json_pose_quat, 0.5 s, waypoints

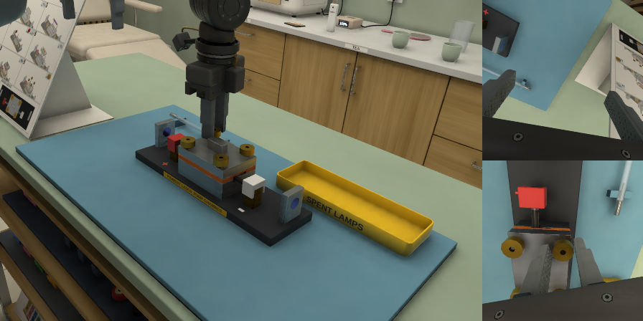R 629 -197 950, 0 0 -100, 100 2 0, 29. L 626 69 1098, 0 0 -100, 0 100 0, 110. Camera 50 -554 1258, 78 40 -48, 49 -87 7
{"right": {"position": [0.629, -0.197, 0.950], "rotation": [0.000, 0.701, 0.713, 0.002], "gripper": 0.029}, "left": {"position": [0.626, 0.069, 1.098], "rotation": [0.000, 0.000, 1.000, 0.000], "gripper": 0.110}}

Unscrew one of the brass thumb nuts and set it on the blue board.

{"right": {"rotation": [0.001, 0.984, 0.178, 0.001]}, "left": {"position": [0.626, 0.070, 1.098]}}
